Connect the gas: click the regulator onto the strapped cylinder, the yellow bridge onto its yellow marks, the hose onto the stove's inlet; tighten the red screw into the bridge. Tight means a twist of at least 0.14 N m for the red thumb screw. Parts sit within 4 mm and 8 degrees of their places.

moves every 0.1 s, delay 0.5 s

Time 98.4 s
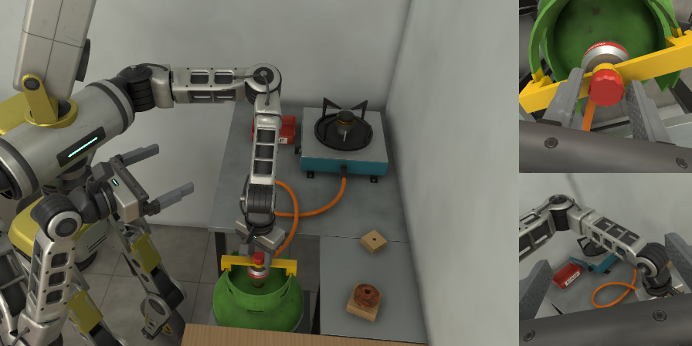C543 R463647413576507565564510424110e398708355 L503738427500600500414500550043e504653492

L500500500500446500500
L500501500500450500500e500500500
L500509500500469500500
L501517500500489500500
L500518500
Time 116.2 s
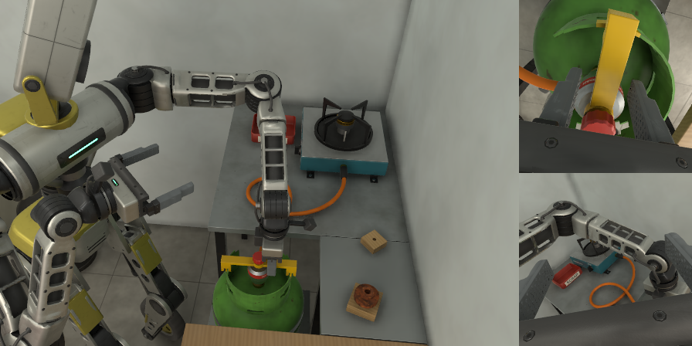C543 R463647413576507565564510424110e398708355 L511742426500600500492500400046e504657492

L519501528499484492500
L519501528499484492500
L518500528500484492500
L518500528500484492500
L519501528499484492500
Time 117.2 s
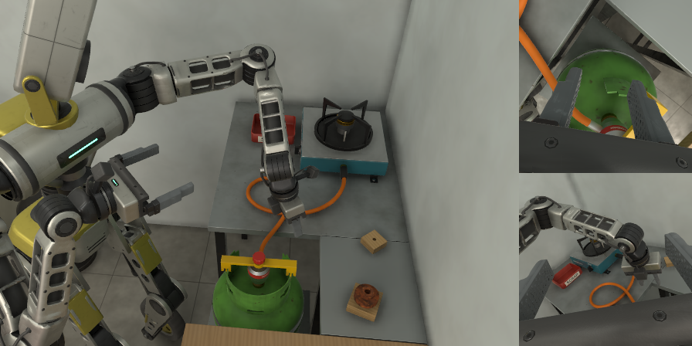C543 R463647413576507565564510424110e398708355 L526731449523597503537494407046e500650512

L518500529499484492500
L517500529499484492500
L517500529499484492500
L518500529499484492500
L518500528500484491500e496501507
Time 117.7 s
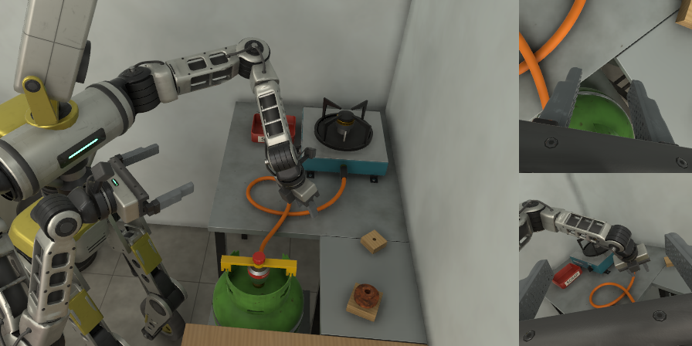C543 R463647413576507565564510424110e399708355 L536731465536593510562484423046e497651521

L517500528500484491500e497503506
L517499529499484492500e497506507
L517500530499484492500
L517500530499484492500
L516499529499484492500
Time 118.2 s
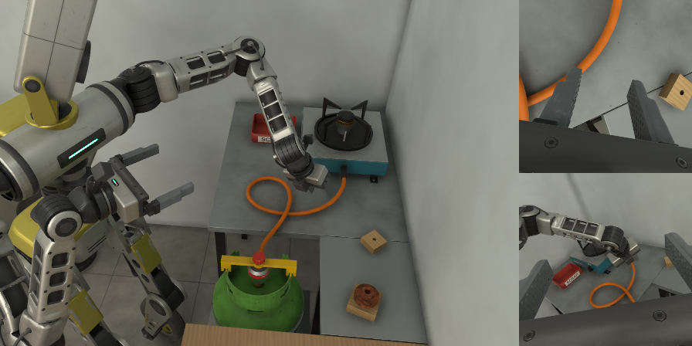C543 R463647413576507565564510424110e399708355 L546731481545587521579472446046e493653528

L516499529500484492500
L517502529500484492500
L518511527499487493500
L519521525499491495500
L516526520500495497500
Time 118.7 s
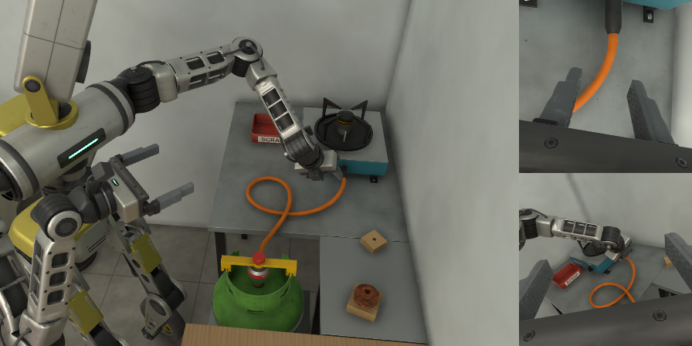C543 R463647413576507565564510424110e399708355 L556730497550579535586458472046e491655531

L512526513
L508522507
L505517504
L503510502
hold
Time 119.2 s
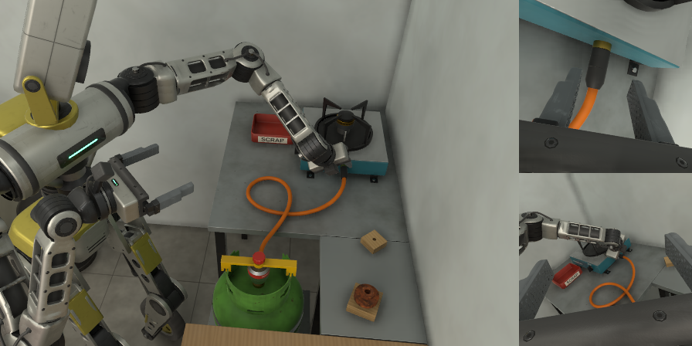C543 R463647413576507565564510424110e399708355 L565737512549574546585448493046e493658529

hold
L500499499500500500460
L500500500500500500460
L500500500500500500469
hold
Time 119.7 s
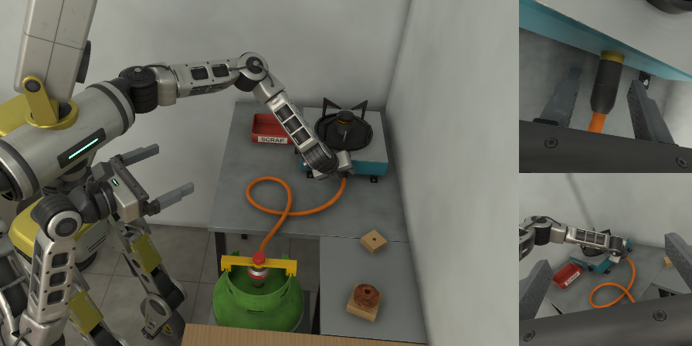C543 R463647413576507565564510424110e399708355 L569746515550574546585447493046e495663525

hold
hold
L500500497
L499500495
L499500494
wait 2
L499500489
L498500484
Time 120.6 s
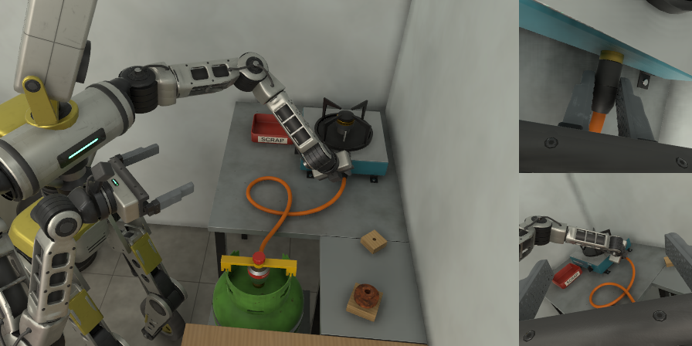C543 R463647413576507565564510424110e399708355 L569746515550573546585447493022e495663525

L498500479
L497500475
L497500475
hold
hold
L500500499
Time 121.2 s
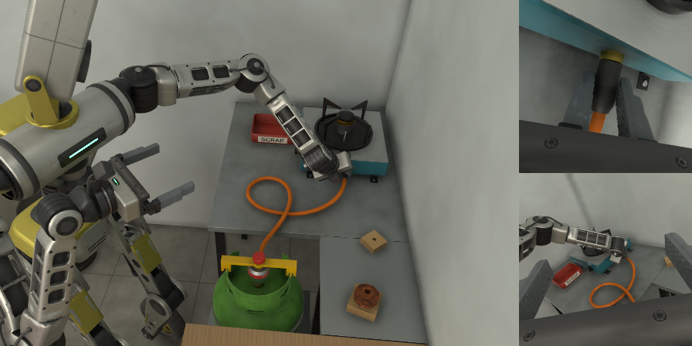C543 R463647414576507565564510424110e399708355 L569746515549572549584447494022e495663524

R500500502 L500500502
R500500501 L500499502
hold
L501500505
L501499510499499500500
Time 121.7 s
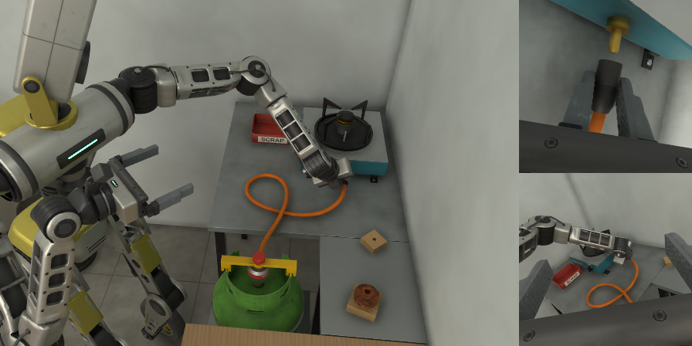C543 R463647413576507565564511424110e398708355 L568746507550573546585447493022e497664521

R500500499 L501499512
L501500511
L501500513500499500500
L501499517
L502500521
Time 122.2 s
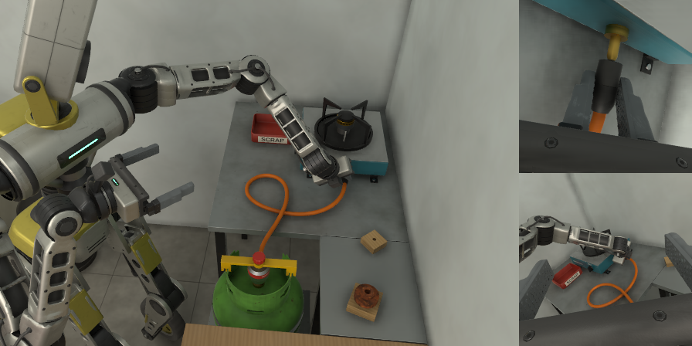C543 R463647413576507565564511424110e399708355 L568746510550574546585447493022e496664522

L502500523
R500500502 L502500528
L502500532
L503500532
hold
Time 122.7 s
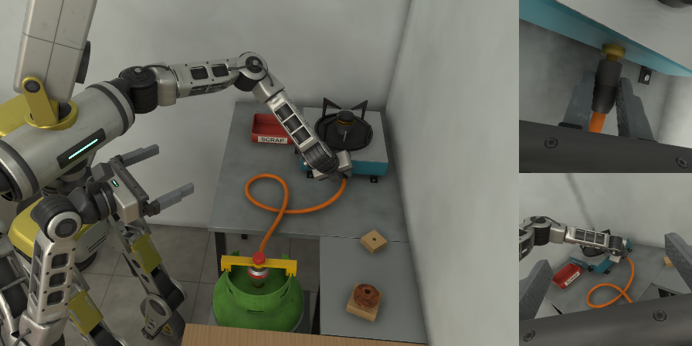C543 R463647413576507565564511424110e399708355 L569746513549575544585448494022e494663525

hold
L501500520
L501500511
L500500503
R500500500 L499500495
L499499494
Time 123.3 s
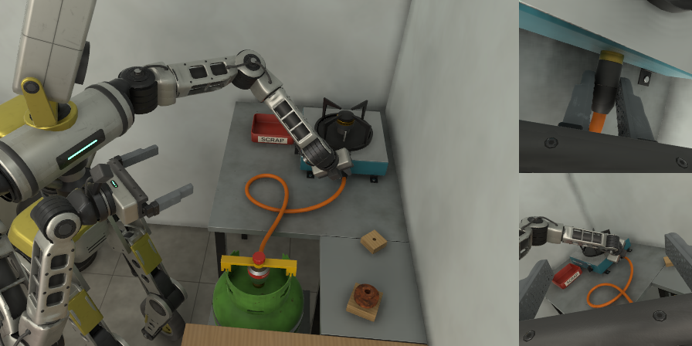C543 R463647412576507565564511424110e399708355 L569746515550576541585448494022e493663527

hold
R499500499 L498499493
hold
R499500499 L499499493
L499500496
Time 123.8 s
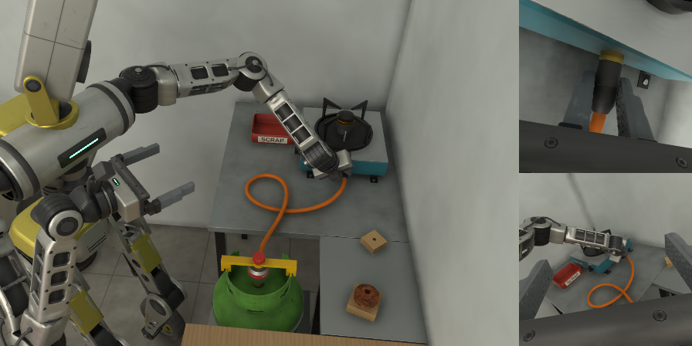C543 R463647413576507565564510424110e399708355 L569746515549574546585447495022e494664525

L499500500499500500522
R500500500 L500500500
L500500501
hold
L499498500
L497489497
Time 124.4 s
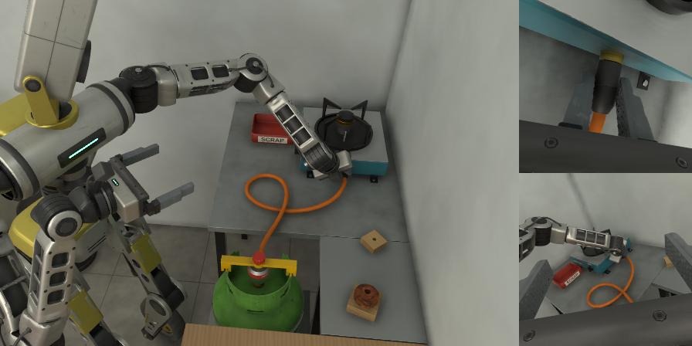C543 R463647413576507565564510424110e398708355 L569746515549574547585447495022e495664525

L494478494500501500500
L490471489500503501503
L488470484499506502500
L487481481498511503500
L486493479498515504500e492494512
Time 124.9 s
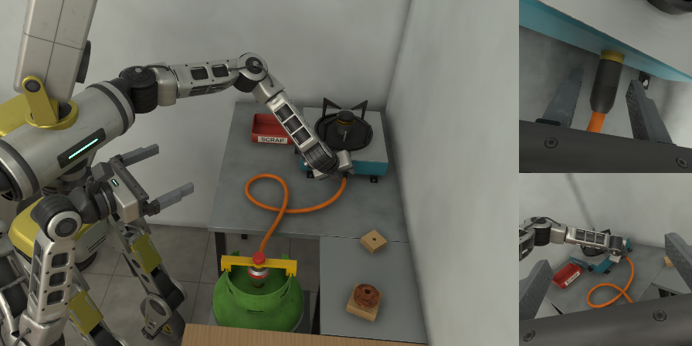C543 R463647413576507565564510424110e398708355 L569746515549574546585447495044e494664525

L486499477498517505500e494494509
L487499477498517505500
L486499478498517505500
L486499478498518505500
L486499477498518505500
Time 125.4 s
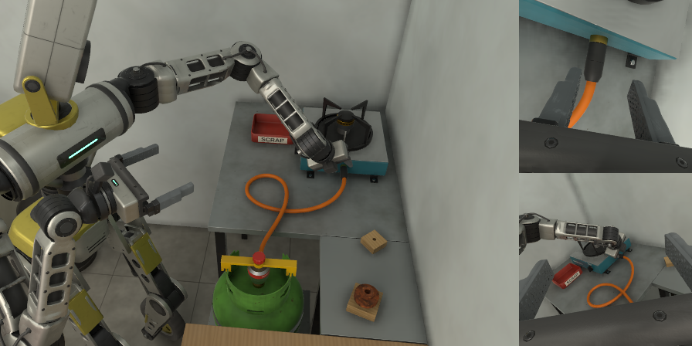C543 R463647413576507565564510424110e398708355 L563733508551576540585449487047e490659533

L486499477498517505500
L485499477499517505500
L485499478499517505500
L485499478500517505500
L485499478500517505500
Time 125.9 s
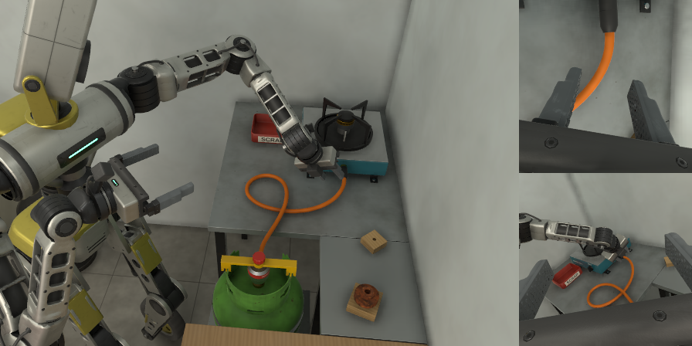C543 R463647413576507565564510424110e398708355 L555732496554582520581456461047e487657538

L485499478500517506500
L484499479501517506500
L484499478501518505500
L484499478501518505500
L484499479502517505500e506496494
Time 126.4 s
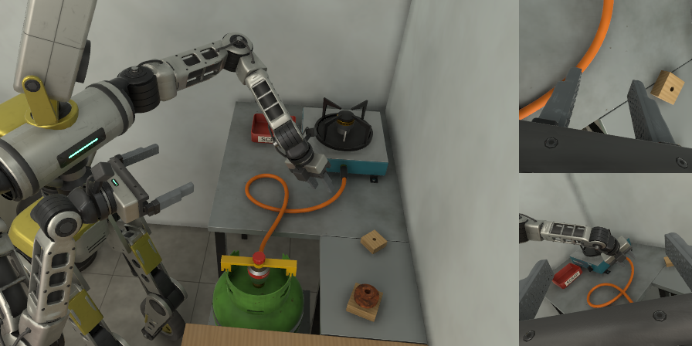C543 R463647413576507565564510424110e398708355 L547731483549587501568462437047e485657540

L484499479502517505500e508496492
L484499479502517505500e508497491
L484499480503517504500e507499491
L484499480503517504500e508498490
L484499480503517504500e509498488
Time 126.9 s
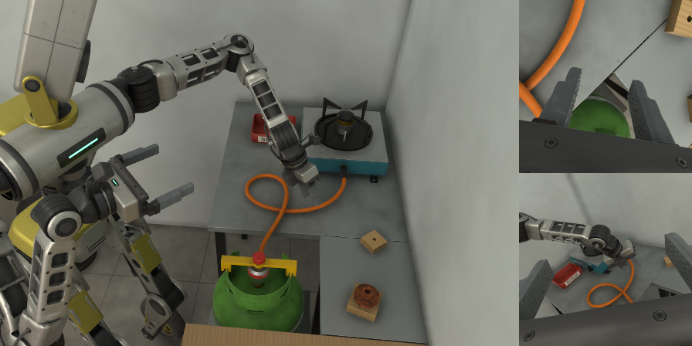C543 R463647413576507565564510424110e398708355 L539731471538592488547469417047e486656538

L484499480503517504500e509497486
L484499480504517504500e509497484
L484498481504517504500e510496482
L484498481504517503500
L485498481504517503500
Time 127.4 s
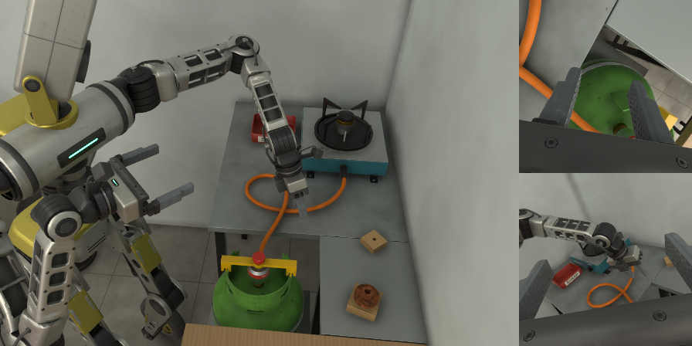C543 R463647413576507565564510424110e398708355 L530730460525595482520477405047e490655533

L485499481504518503500
L485499481504517502500
L484498481505517502500
L485498481505517502500
L485499481505517501500
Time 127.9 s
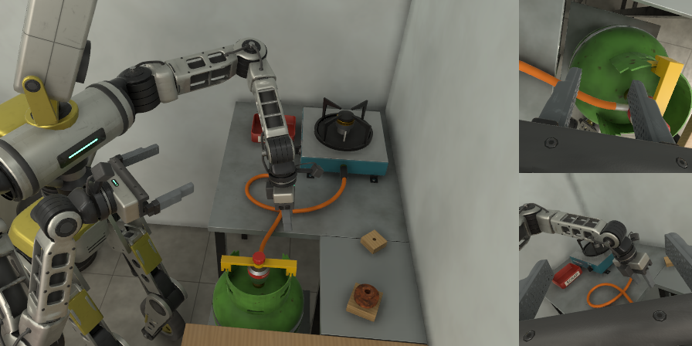C543 R463647413576507565564510424110e398708355 L521729449513598483489484402047e495653524

L485499481505517501500
L485498482505517501500
L486499482505517501500
L487502483505516501500e504496473
L491511488503511500500
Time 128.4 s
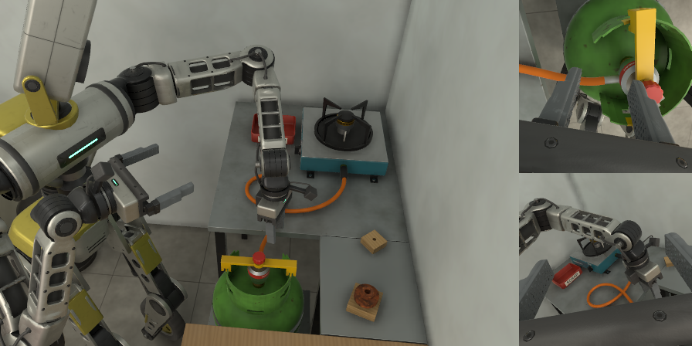C543 R463647413576507565564510424110e398708355 L513728439504599489458492410047e500652513

L495520493501506500500
L498523498
L500519499
L500511500
hold
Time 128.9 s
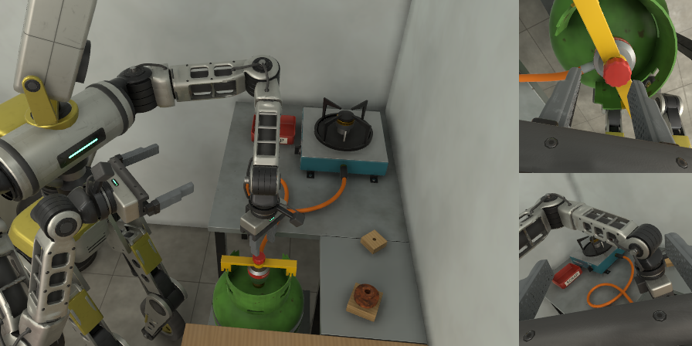C543 R463647413576507565564510424110e398708355 L505728429500600498431499427047e504651498

hold
L500500500500500500475
hold
hold
L501500501
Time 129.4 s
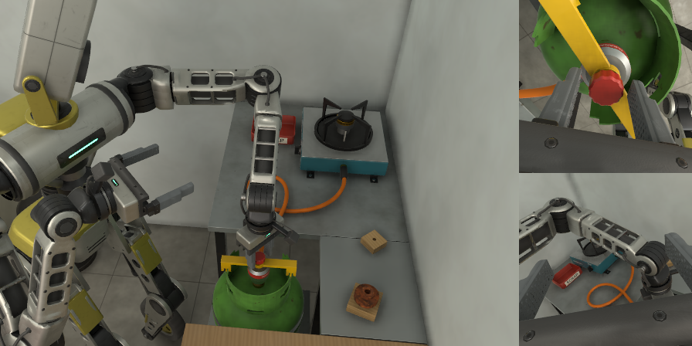C543 R463647413576507565564510424110e398708355 L503738427500600500428499431047e504655494

hold
hold
L501500501501478500500
L501500501501456500500
L501500501500447500500
L501500501501446500500e501498499
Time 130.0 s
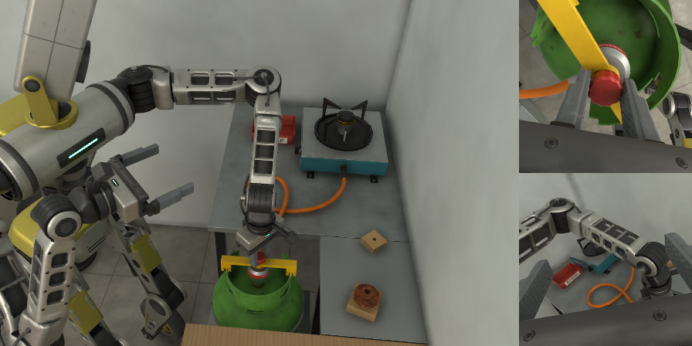C543 R463647413576507565564510424110e398708355 L503738427500600499428499431030e504655494

L500500500501447500500
L500500500500447500500
L500500500500447501500
L500500500500447501500
L501500499500447501500e500501499
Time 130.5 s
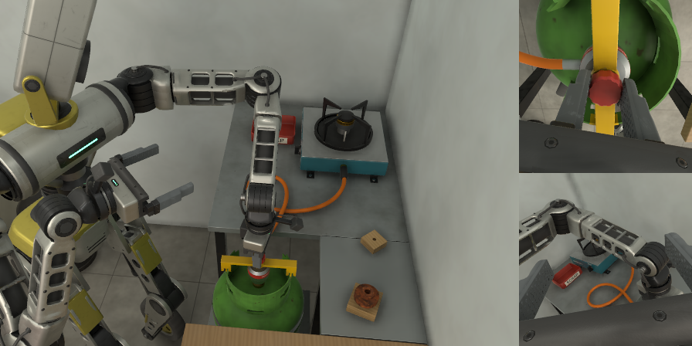C543 R463647413576507565564510424110e398708355 L503738427500600499481499402030e504656494

L501500499500451501500
L501500499500469501500
hold
hold
hold
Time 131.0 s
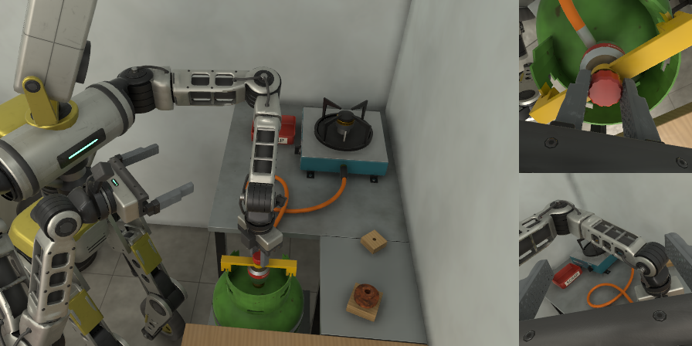C543 R463647413576507565564510424110e399708355 L503738427500600500572499431030e504656495

L501500499500522500505
L501500499500544500500e500498499
L501500499500553501500
L501500499500554500500
L501500499500554500500e501496497
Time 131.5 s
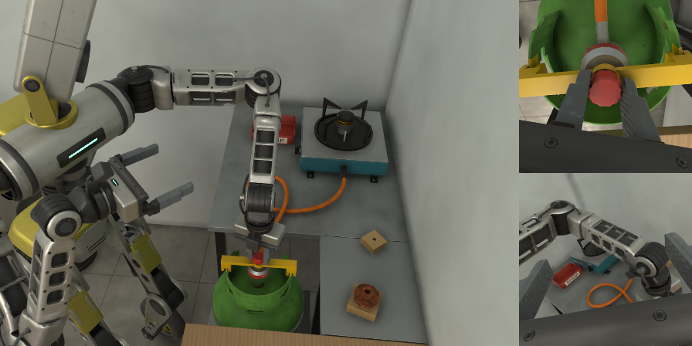C543 R463647413576507565564510424110e398708355 L503738427500600500592500462030e504657494

L501500499500554500500
L500500500500554500500
L500500500500554500500
L500500500500553500500
L501500500500553500500e501497499
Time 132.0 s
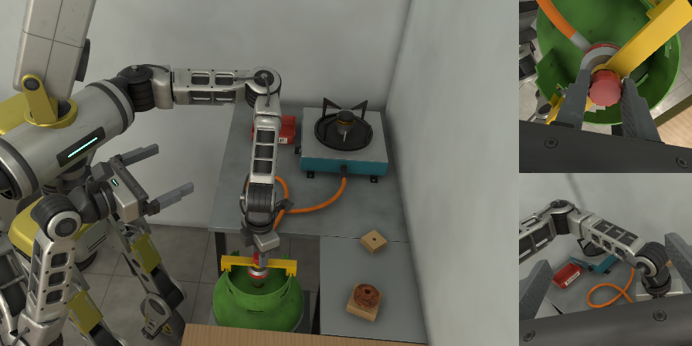C543 R463647413576507565564510424110e398708355 L503738427500600500536500407030e504656494

L501500501500553500500
L501500501500554499500
L500500501500555499500
L501500502500552500504
L501500502500532500500
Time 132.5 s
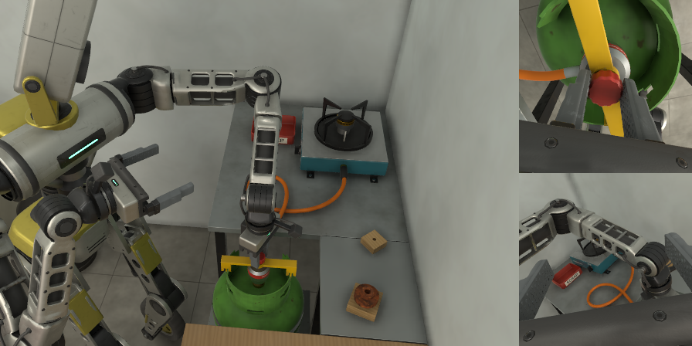C543 R463647413576507565564510424110e399708355 L503738427499600500441499419030e504656494

L502500502500513499500
L502500501
L502500501501502500504
hold
L502500501500501499500
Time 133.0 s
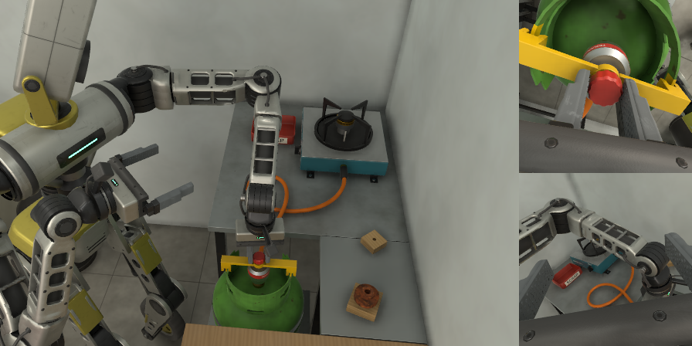C543 R463647413576507565564510424110e398708355 L503738426499600499400499498031e504655494

hold
hold
L502500501500501500522
Le501497499
hold
L500500499500500499500
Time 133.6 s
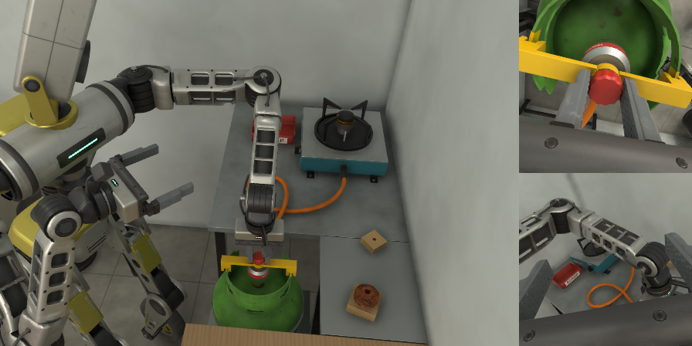C543 R463647413576507565564510424110e398708355 L503738427500600500400500504031e504655494

L500499500
L499491500
L499481501499500500500
L496473503497500497500
L492470506495500494500
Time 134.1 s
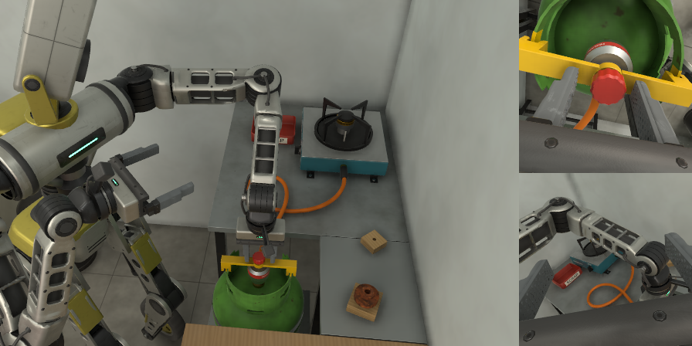C543 R463647413576507565564510424110e398708355 L504738427500600500400500504053e504654493

L489474509493500491500
L487479512491500489500
L486482512490500489500
L487484511491500490500
L490487509494500492500
